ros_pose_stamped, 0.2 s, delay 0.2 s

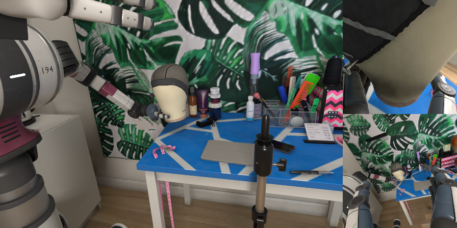R 461 -78 536, -3 100 -7, 98 1 -22, 126, tips 0 -75 145, 23 74 147, 0 74 147, -23 74 147. L 333 616 129, 98 -17 3, -17 -99 0, 118, tips 0 67 146, 23 -75 145, 0 -69 147, -23 -64 147. Camera 637 -337 475, -29 89 -34, 96 28 -9
right_pose: {position: {x: 0.4610, y: -0.0783, z: 0.5360}, orientation: {x: -0.564, y: -0.465, z: -0.420, w: 0.537}}
right_gripper: {position: 0.1261}
right_thumb: {thumb_x: 0.0000, thumb_y: -0.0753, thumb_z: 0.1451}
right_index: {index_x: 0.0230, index_y: 0.0736, index_z: 0.1467}
right_middle: {middle_x: 0.0000, middle_y: 0.0736, middle_z: 0.1467}
right_ring: {ring_x: -0.0230, ring_y: 0.0736, ring_z: 0.1467}
left_pose: {position: {x: 0.3326, y: 0.6158, z: 0.1294}, orientation: {x: 0.694, y: -0.059, z: 0.715, w: 0.063}}
left_gripper: {position: 0.1181}
left_thumb: {thumb_x: 0.0000, thumb_y: 0.0670, thumb_z: 0.1457}
left_index: {index_x: 0.0230, index_y: -0.0751, index_z: 0.1449}
left_middle: {middle_x: 0.0000, middle_y: -0.0689, middle_z: 0.1471}
left_ring: {ring_x: -0.0230, ring_y: -0.0638, ring_z: 0.1471}

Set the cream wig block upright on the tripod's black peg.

right_pose: {position: {x: 0.4605, y: -0.0795, z: 0.5362}, orientation: {x: -0.564, y: -0.465, z: -0.420, w: 0.537}}
left_pose: {position: {x: 0.3709, y: 0.5752, z: 0.2138}, orientation: {x: 0.687, y: -0.093, z: 0.714, w: 0.094}}
left_gripper: {position: 0.1036}
left_thumb: {thumb_x: 0.0000, thumb_y: 0.0377, thumb_z: 0.1490}
left_index: {index_x: 0.0230, index_y: -0.0676, index_z: 0.1476}
left_middle: {middle_x: 0.0000, middle_y: -0.0519, middle_z: 0.1511}
left_ring: {ring_x: -0.0230, ring_y: -0.0438, ring_z: 0.1501}
